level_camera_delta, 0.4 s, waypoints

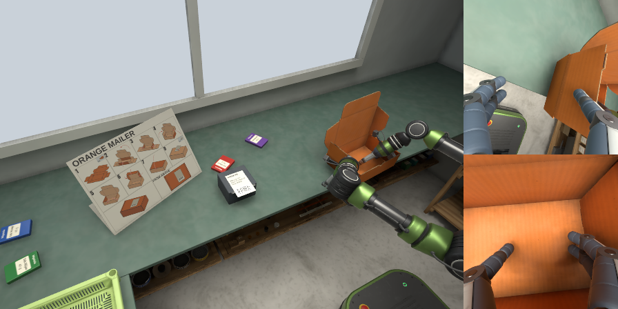R 610 863 894, -17 90 40, 87 -5 49, 86, tips 0 -52 145, 12 50 147, -12 51 147. L 404 786 737, 8 79 61, 60 -52 60, 108, tips 0 62 146, 12 -62 146, -12 -63 146. Base. Camera 1685, 0 68 73, 100 0 0

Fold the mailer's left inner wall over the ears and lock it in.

R502513500499500499499t500500501i500500500m500497501 L540487558505513524447t500469499i500525501m500526501 B500500500
